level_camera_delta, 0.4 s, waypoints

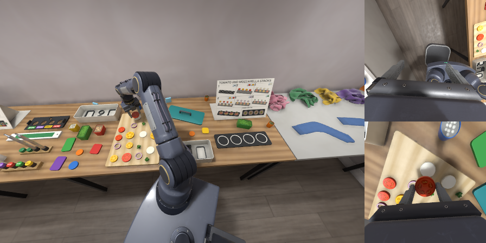R -343 667 590, 0 100 1, 78 0 62, 54. L -433 274 -207, 0 100 0, 34 0 94, 110. Base. Head -70 52. Camera 1523, 0 79 62, 100 0 0

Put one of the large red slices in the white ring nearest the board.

R643485460499512500499 L500500500500500500500 B500500500 E501500
